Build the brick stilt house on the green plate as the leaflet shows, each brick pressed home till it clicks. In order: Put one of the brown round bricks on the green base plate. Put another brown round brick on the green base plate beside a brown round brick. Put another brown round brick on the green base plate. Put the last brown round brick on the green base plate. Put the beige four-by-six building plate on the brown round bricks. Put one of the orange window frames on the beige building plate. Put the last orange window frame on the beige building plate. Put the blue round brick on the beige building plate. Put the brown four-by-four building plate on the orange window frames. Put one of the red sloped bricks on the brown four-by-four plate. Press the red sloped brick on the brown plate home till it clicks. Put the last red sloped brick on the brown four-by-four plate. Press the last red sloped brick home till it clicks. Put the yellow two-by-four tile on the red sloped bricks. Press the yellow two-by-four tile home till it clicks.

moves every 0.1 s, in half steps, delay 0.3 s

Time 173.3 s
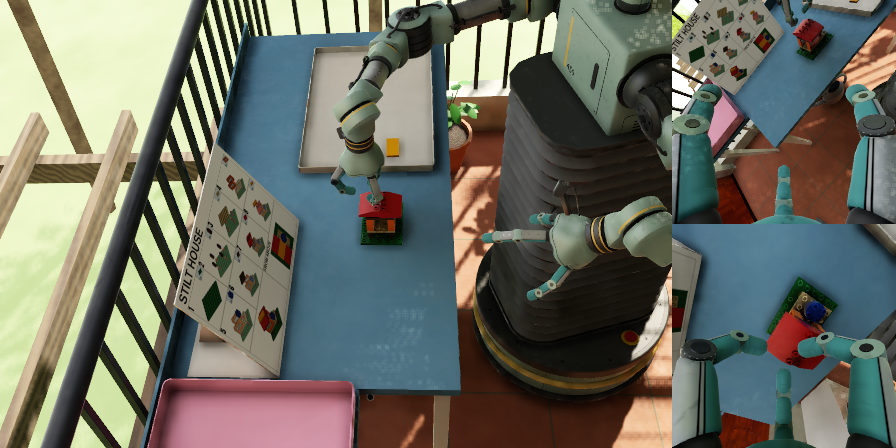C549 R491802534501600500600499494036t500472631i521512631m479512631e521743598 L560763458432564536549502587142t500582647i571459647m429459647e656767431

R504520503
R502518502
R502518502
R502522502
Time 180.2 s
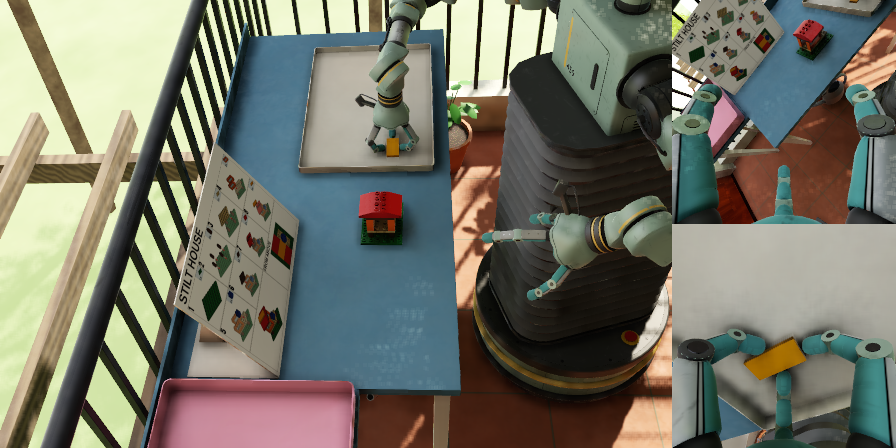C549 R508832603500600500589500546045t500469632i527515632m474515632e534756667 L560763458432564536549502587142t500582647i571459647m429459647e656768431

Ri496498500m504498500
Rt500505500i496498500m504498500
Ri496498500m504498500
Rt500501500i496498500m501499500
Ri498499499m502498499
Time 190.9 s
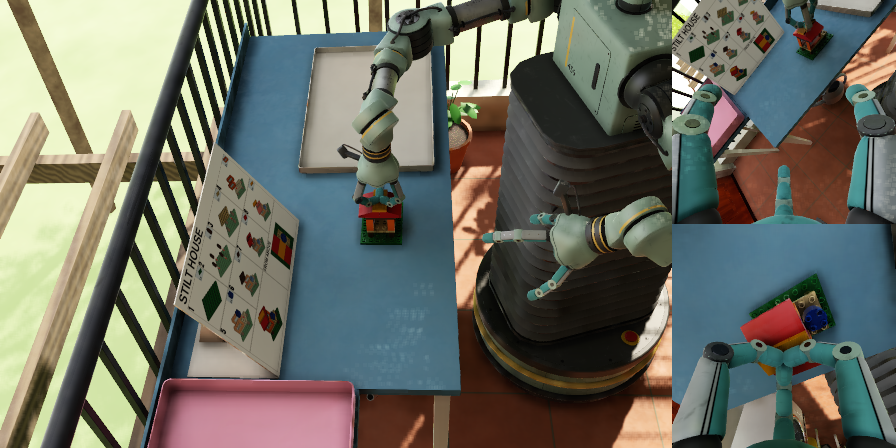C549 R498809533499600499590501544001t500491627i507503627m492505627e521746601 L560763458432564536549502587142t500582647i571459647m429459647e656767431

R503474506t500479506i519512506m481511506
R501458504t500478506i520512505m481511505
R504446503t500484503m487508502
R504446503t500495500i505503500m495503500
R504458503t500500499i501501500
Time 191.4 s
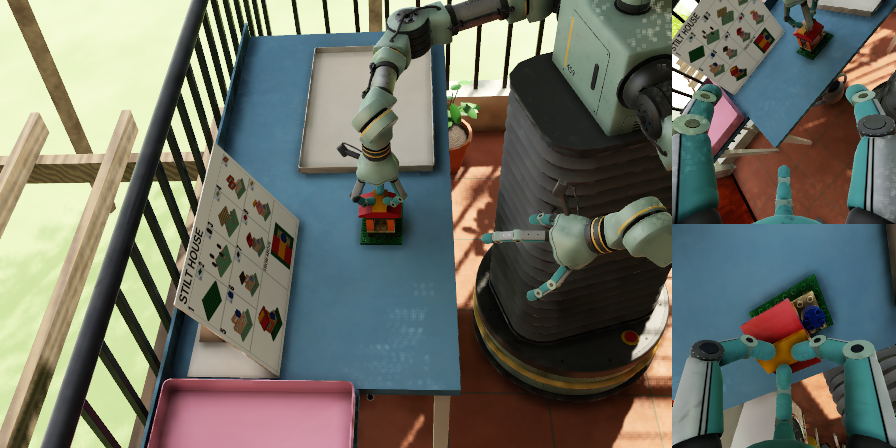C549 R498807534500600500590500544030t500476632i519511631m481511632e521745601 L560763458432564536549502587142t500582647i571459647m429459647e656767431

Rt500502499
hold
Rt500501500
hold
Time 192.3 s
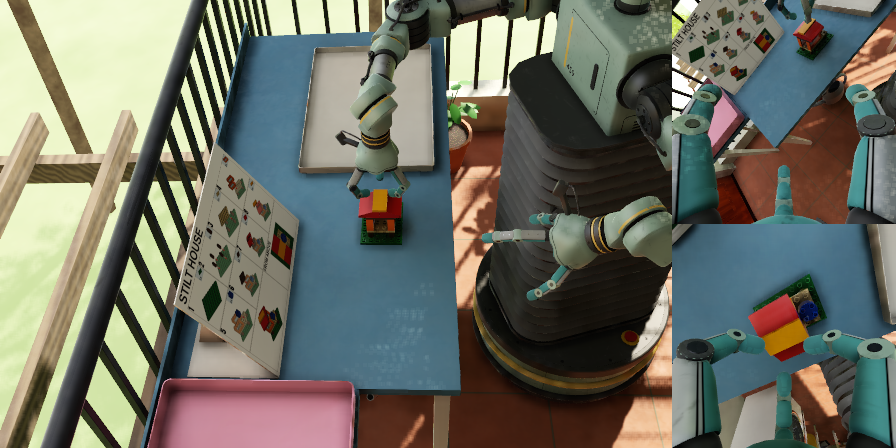C549 R499799534500600500590500544047t500469633i527516632m473516632e520739601 L560763458432564536549502587142t500582647i571459647m429459647e656767431

R535446553481500526500m486508503
R542450566476500531500
R547454573474500533500
R549454573472500533500e503512617
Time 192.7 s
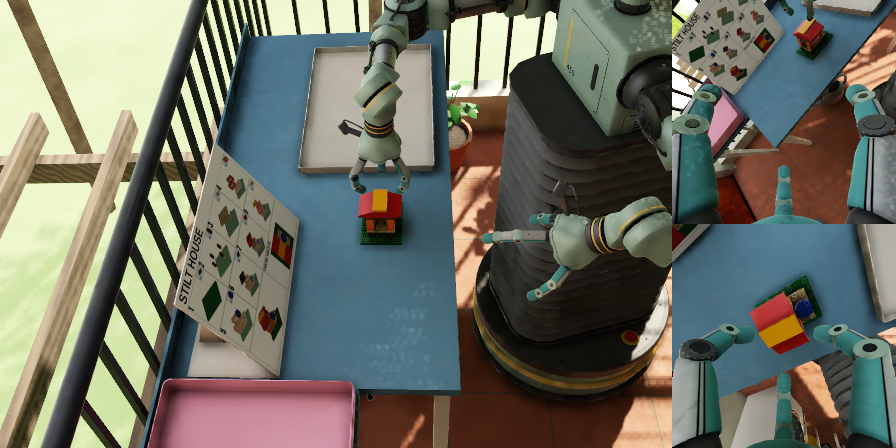C549 R501791537494600496590507544089t500448646i545526646m455526646e519735611 L560763458432564536549502587142t500582647i571459647m429459647e656767431

R549456571474500533500
R546460566476500531500
R539466556481500526500
R529474542483500520500
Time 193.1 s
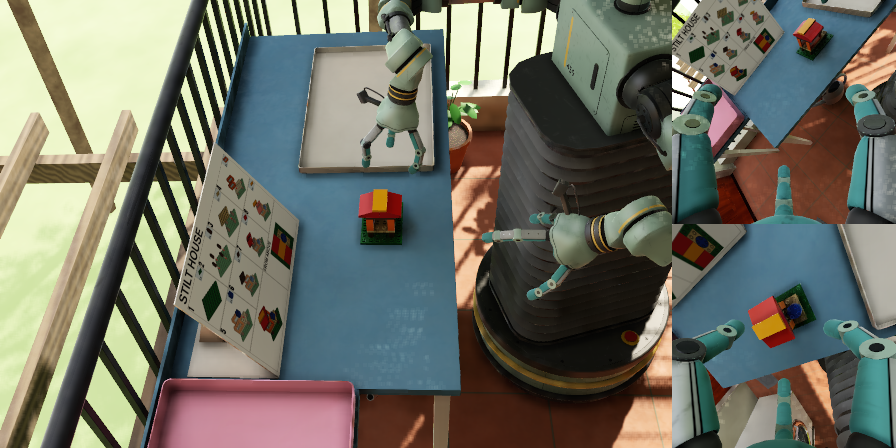C549 R507784548475595481586530541100t500442646i550529646m450529647e519735631 L560763458432564536549502587142t500582647i571459647m429459647e656768431

R519484527
R508492513495500505500
hold
R502496502
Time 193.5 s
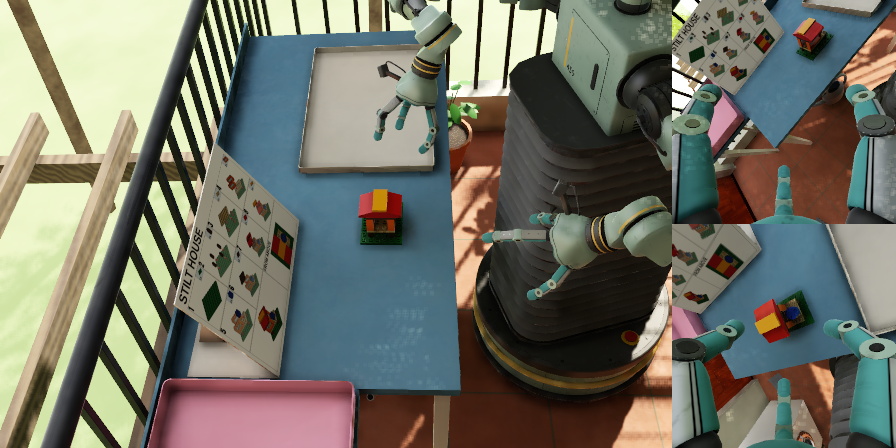C549 R513778556462587470580547536100t500442646i550529646m450529647e521736642 L560763458432564536549502587142t500582647i571459647m429459647e656768431

hold
hold
hold
hold
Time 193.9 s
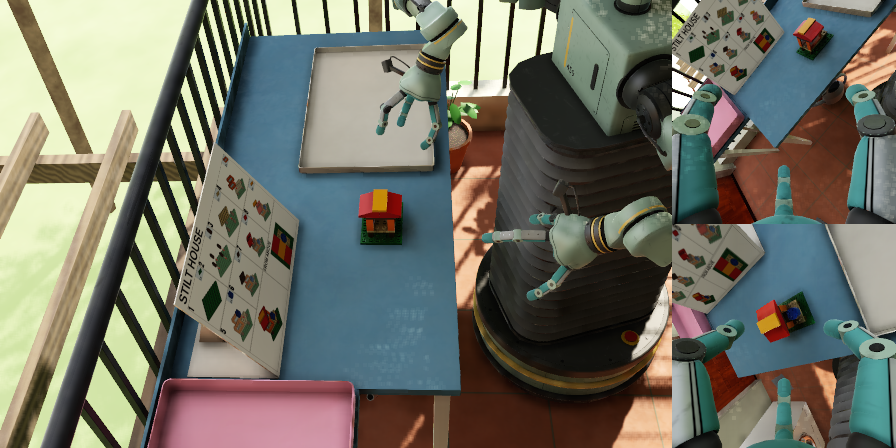C549 R513778557461587469580549535100t500442646i550529646m450529647e521736643 L560763458432564536549502587142t500582647i571459647m429459647e656768431

hold
hold
hold
hold
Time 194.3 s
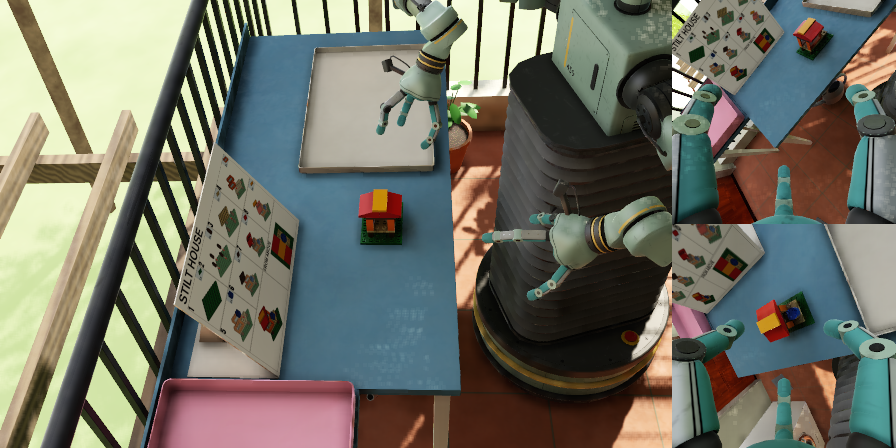C549 R513778557461587469580549535100t500442646i550529646m450529647e521735643 L560763458432564536549502587142t500582647i571459647m429459647e656768431

hold
hold
hold
hold
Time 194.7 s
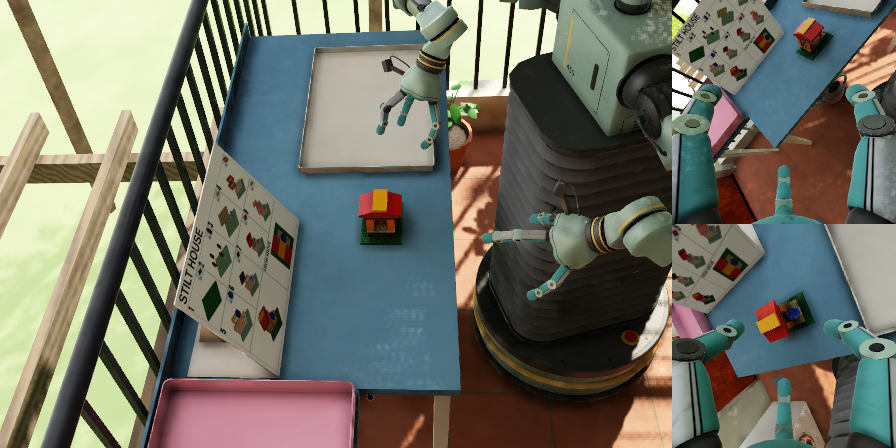C549 R513778557461587469580549535100t500442646i550529646m450529647e521735643 L560763458432564536549502587142t500582647i571459647m429459647e656768431

done
